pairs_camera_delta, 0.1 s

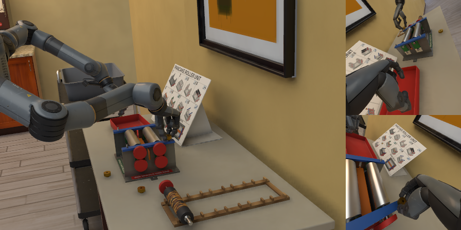R -20 70 1530, 7 92 39, 57 -36 74, 17, tips 15 30 123, 25 64 124, 6 64 123, -14 43 56. L -245 -2 1897, 8 95 30, -81 -11 57, 20, tips 17 -21 108, 26 -71 109, 6 -44 75, -13 -40 67. Base. Camera 666, -8 -95 -31

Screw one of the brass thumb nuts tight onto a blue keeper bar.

R: position x=-1 y=+0 z=+1 rotation rx=+1.6 ry=+21.0 rz=+6.3 grip=-15 thumb thumb_x=+2 thumb_y=+16 thumb_z=-5 index index_x=+0 index_y=-6 index_z=-1 middle middle_x=+0 middle_y=-9 middle_z=-4 ring ring_x=+0 ring_y=+0 ring_z=+1 | L: position x=+0 y=+0 z=+0 grip=-1 thumb thumb_x=+0 thumb_y=+0 thumb_z=+0 index index_x=+0 index_y=+0 index_z=+0 middle middle_x=+0 middle_y=+0 middle_z=+0 ring ring_x=+0 ring_y=+0 ring_z=+0 | base forward=+0 left=+0 turn_left=+0.0
